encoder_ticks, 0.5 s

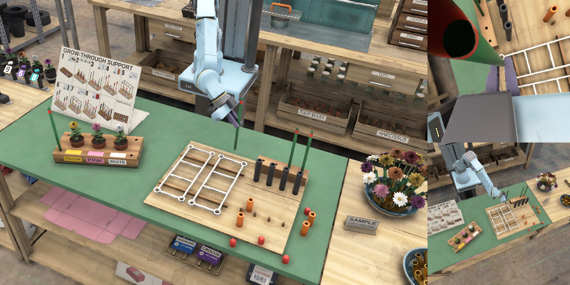R joints -18 40 7 99 56 44 -127, 566 342 223, 8 72 -69, 99 -11 0, 9. Torso joints 571. Base. Camera 1697 683 1064, -73 -28 -63, -40 92 5
1845,2498,2127,3172,2691,2551,600,9,571,0,0,2048

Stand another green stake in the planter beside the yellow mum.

1952,2440,2094,3264,2750,2515,589,0,571,0,0,2048
